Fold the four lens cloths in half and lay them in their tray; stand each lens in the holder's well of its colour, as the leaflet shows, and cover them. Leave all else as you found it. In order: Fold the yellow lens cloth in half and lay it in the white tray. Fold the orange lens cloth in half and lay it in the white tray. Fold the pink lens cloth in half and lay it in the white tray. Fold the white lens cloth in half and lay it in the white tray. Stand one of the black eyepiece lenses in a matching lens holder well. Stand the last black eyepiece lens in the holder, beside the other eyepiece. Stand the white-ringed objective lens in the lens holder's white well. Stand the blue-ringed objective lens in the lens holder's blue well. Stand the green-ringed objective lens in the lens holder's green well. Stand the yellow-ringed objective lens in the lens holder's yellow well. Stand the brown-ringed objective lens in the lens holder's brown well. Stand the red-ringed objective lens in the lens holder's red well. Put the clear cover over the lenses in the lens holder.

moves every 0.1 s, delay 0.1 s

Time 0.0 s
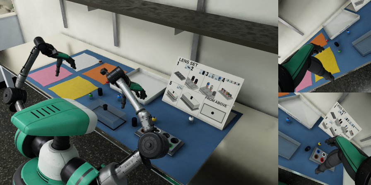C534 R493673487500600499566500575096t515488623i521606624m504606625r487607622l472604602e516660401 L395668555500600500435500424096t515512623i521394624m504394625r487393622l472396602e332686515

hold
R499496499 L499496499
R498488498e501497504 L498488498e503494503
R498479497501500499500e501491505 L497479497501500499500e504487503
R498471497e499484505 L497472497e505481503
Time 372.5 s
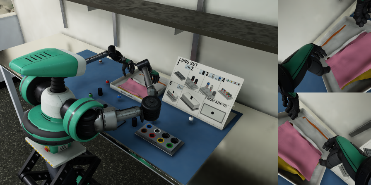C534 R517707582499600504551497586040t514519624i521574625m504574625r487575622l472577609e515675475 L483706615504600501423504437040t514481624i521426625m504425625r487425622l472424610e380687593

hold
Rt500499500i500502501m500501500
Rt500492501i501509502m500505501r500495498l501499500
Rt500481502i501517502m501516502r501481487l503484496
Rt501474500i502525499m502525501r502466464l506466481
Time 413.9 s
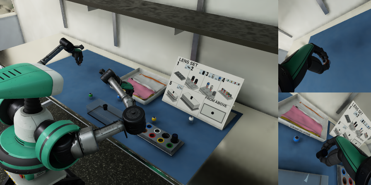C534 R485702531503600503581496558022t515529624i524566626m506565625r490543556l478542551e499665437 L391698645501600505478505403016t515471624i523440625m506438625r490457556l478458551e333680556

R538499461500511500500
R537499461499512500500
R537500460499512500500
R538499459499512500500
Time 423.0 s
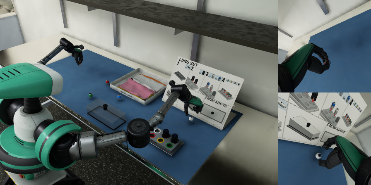C534 R575710510504600502591496541044t515517624i523577625m506577625r490541566l478539560e502672429 L391698645501600505478505403016t515470624i523440625m506438626r490457556l478458551e333680556

R500508499t500503500
R499509499t500506500i500497500m500496500r500500498l500501498
R499510499t500501500i500500501m500499500r500501500l500500501
R500510500t500504499i500497500m500497499r500500499l500500499
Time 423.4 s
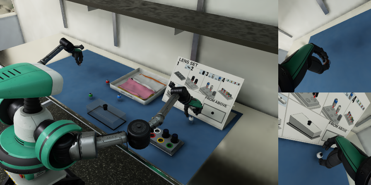C534 R574714510504600502591496541036t515523624i523574625m506573625r490540565l479539558e502674429 L391698645501600505478505403016t515470624i523440625m506438626r490457556l478458551e333680556

R500509500t500497500i500499500m500500501r500500501l500500501
R500508500t500498500m500501500r500500501
R500507499m500501500
R500505499
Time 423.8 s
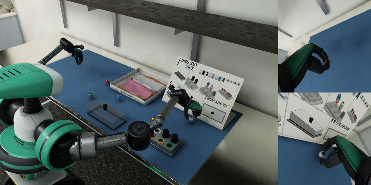C534 R574717510504600502591496541037t515521624i523573625m506573625r490540566l479539559e502675428 L391698645501600505478505403016t515470624i523440625m506438626r490457556l478458551e333680556

R500503500
R500501500
hold
Rt500502500i500498500m500498500
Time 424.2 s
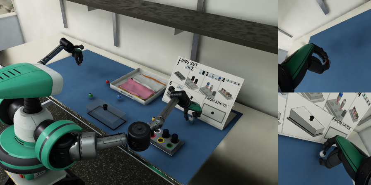C534 R574719510504600502591496541035t515522624i523572625m506572625r490540566l479539559e502675428 L391698645501600505478505403016t515470624i523440625m506438626r490457556l478458551e333680556

Ri500499500m500499500
Rt501507499i500497499m500497499r500500498l500500498
Rt500500501i500499500m500500501r500499500l501500500 Lt501489497m500506497
Rt500503500i500498500m500498500r500500499
Rt499498501i500500501m500499501r500500501l500500501
Rt500503499i500499500m500498499
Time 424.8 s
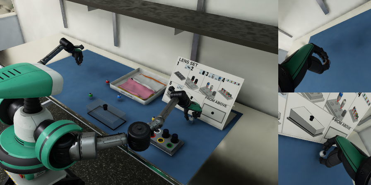C534 R574719510504600502591496541031t515525624i523570625m506571625r490540565l479539559e502675428 L391698645501600505478505403016t515471624i523440625m506438625r490457556l478458551e333680556

Rt500501500i500499500m500498500
Rt500504500i500495500m500495500
hold
Rt500503500i500495500m500495500
Rt500504500i500495500m500495500
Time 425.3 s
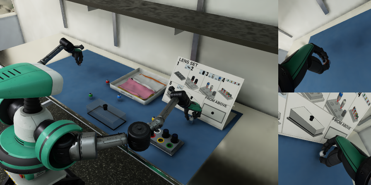C534 R574719510504600502591496541022t515528624i523566625m506566625r490540566l478539559e502675428 L391698645501600505478505403016t515471624i523440625m506438625r490457556l478458551e333680556

Ri500495500m500495500
Rt500499500i500495500m500501500
Rt500502499i500499499m500498499
Rt500508498i500498499m500496498r500500499l501500499
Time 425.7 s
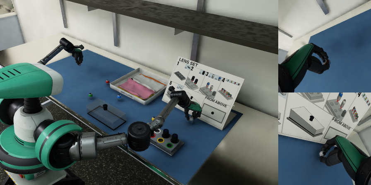C534 R575719510504600502591496541020t515528624i524562626m506564625r490540566l478539559e502675428 L391698645501600505478505403016t515471624i523440625m506438625r490457556l478458551e333680556

Rt501510498r500500497l501500497
Ri499497499
Ri499496499m499495499r500500497l501500497
Rm499495498r500500497l501500498
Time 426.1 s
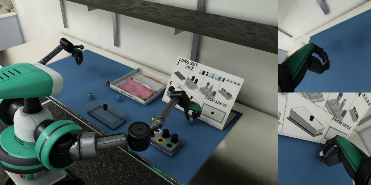C534 R574719510504600502591496541017t515530624i524562625m507563625r490540563l479539557e502675428 L391698645501600505478505403016t515471624i523440625m506438625r490457556l478458551e333680556

Rl500500498
Rm500495498r500500497l500500498
Rt500509498l500500498
Rr500501497l500501498
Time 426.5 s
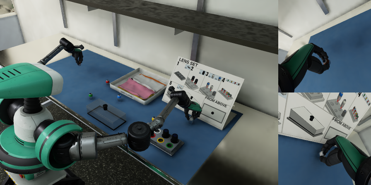C534 R574719510504600502591496541017t515530624i524562625m506563625r490540559l479540553e502675428 L391698645501600505478505403016t515471624i523440625m506438625r490457556l478458551e333680556

R500497500l500501498 Lm500505498
R500494500t500510497
R500491500i499495499r500501499l500501499
R499489499
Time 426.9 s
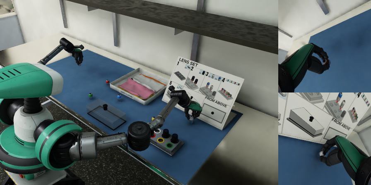C534 R575717510504600502591496541017t515530624i523562626m506563625r490541557l478541552e502675429 L391698645501600505478505403016t515471624i523440625m506438625r490457556l478458551e333680556

R499486499
R499485499t501511497i499495498m500494498r499501499l500501499
R499484500
R497485500r500501499
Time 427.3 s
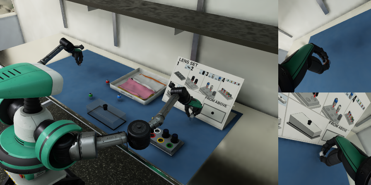C534 R574712510504600502591496541017t515530624i523562625m506563625r490542556l478542551e502673429 L391698645501600505478505403016t515471624i523440625m506438625r490457556l478458551e333680556

R492484498r500501499
R483483495e502491482
R475485491
R469490489
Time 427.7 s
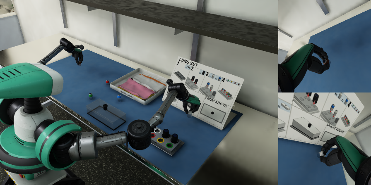C534 R568706509504600502591495541017t515530624i523562625m506563625r490543556l478542550e503670423 L391699645501600505478505403016t515471624i523440625m506438625r490457556l478458551e333680556

R464495486
R459498483
R454499480
R451500477499499501500
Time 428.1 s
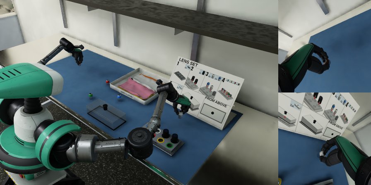C534 R550704501505600503591495540017t515530624i523562625m506563625r490543556l478542550e504670409 L391698645501600505478505403016t515471624i523440625m506438625r490457556l478458551e333680556

R451500476
R454500476
R460499479
R468500482
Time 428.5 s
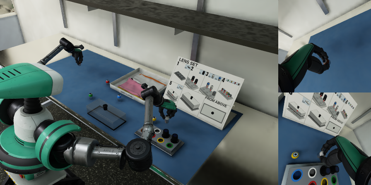C534 R535704493505600502591495541017t515530624i523562625m506563625r490543556l478542550e502671397 L391698645501600505478505403016t515471624i523440625m506438625r490457556l478458551e333680556

R477501485
R484502488
R490503491
R493505493
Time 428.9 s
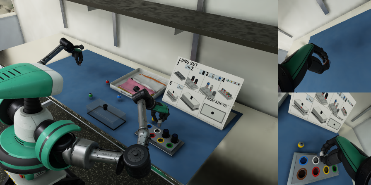C534 R527705488504600502591495541017t515530624i523562625m506563625r490543556l478542550e501672392 L391698645501600505478505403016t515471624i523440625m506438625r490457556l478458551e333680556

R495506494
R496507495
R497506497
R498506498
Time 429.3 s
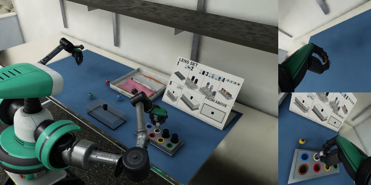C534 R526708486504600502591496541017t515530624i523562625m506563625r490543556l478542550e500672390 L391698645501600505478505403016t515471624i523440625m506438625r490457556l478458551e333680556

R499504499
hold
hold
Rt500511497
hold
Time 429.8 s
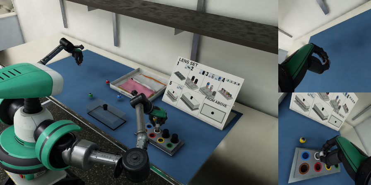C534 R525709486504600502591496541017t515530624i523562625m506563625r490543556l478542550e500673389 L391698645501600505478505403016t515471624i523440625m506438625r490457556l478458551e333680556

hold
R500501500
R500503500
R500505500
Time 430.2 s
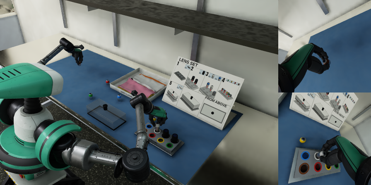C534 R525710486504600502591496541017t515530624i523562625m506563625r490543556l478542550e500673389 L391698645501600505478505403016t515471624i523440625m506438625r490457556l478458551e333680556

R500505500
R500506500
R500505500 Lt500489497m500504499
R500505499
